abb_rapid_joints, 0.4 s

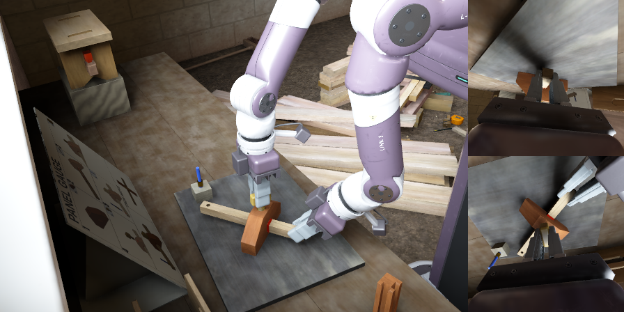R joints -18 44 55 41 0 39 17, 504 -45 111, 1 0 -100, -1 100 0, 15. L joints -14 73 13 105 -28 -50 -8, 449 15 46, 44 -47 -76, 73 68 0, 19. Torso joints 842. Base. Camera 742 563 676, -25 -78 -58, -93 36 -9
T_ROB_R: MoveAbsJ [-18.0,44.0,55.1,41.0,0.0,39.2,17.5], vmax, fine, tool0;
T_ROB_R: g_MoveTo 14.6;
T_ROB_L: MoveAbsJ [-13.5,72.7,12.9,105.2,-27.7,-49.8,-8.0], vmax, fine, tool0;
T_ROB_L: g_MoveTo 18.7;
Set_torso [842.1];
Set_base [0.0,0.0,0.0];

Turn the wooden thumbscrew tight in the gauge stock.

T_ROB_R: MoveAbsJ [-18.1,44.3,54.2,42.2,0.0,38.5,70.3], vmax, fine, tool0;
T_ROB_R: g_MoveTo 0.4;
T_ROB_L: MoveAbsJ [-13.6,72.7,12.9,105.2,-27.3,-49.7,-7.9], vmax, fine, tool0;
T_ROB_L: g_MoveTo 0.0;
Set_base [0.0,0.1,0.0];
